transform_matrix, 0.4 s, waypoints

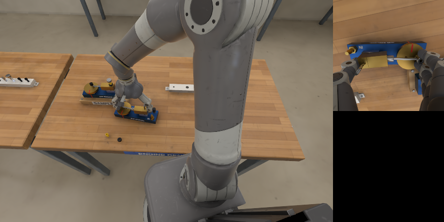R 473 161 71, 0 0 -100, 53 85 0, 126, tips 0 -76 177, 30 76 179, 0 73 180, -30 92 177. Base. Camera 7 137 720, 51 -15 -85, -28 -96 0
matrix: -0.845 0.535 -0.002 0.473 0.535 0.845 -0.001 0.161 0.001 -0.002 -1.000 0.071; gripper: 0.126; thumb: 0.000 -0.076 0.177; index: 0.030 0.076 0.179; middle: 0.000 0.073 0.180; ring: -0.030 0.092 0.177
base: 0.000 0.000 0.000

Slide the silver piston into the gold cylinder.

matrix: -0.840 0.542 -0.002 0.471 0.542 0.840 -0.001 0.157 0.001 -0.002 -1.000 0.071; gripper: 0.105; thumb: 0.000 -0.060 0.180; index: 0.030 0.064 0.181; middle: 0.000 0.064 0.182; ring: -0.030 0.090 0.178
